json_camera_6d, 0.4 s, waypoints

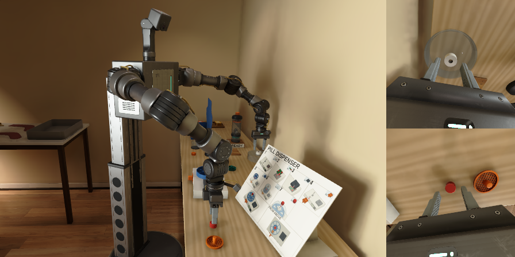R 80 343 961, -2 96 26, 7 26 -96, 50. L 443 132 1643, -2 96 26, -100 0 -7, 49. Base. Camera 630, 2 -96 -26
{"right": {"position": [0.080, 0.343, 0.961], "rotation": [0.998, -0.001, 0.069, 0.067, 0.262, -0.963], "gripper": 0.050}, "left": {"position": [0.443, 0.132, 1.643], "rotation": [0.069, 0.264, -0.962, -0.997, -0.003, -0.072], "gripper": 0.049}, "base": [0.000, 0.000, 0.000]}

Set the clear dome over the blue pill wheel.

{"right": {"position": [0.080, 0.343, 0.961], "rotation": [0.998, -0.001, 0.069, 0.067, 0.262, -0.963], "gripper": 0.050}, "left": {"position": [0.442, 0.156, 1.650], "rotation": [0.070, 0.264, -0.962, -0.997, -0.003, -0.073], "gripper": 0.047}, "base": [0.000, 0.000, 0.000]}
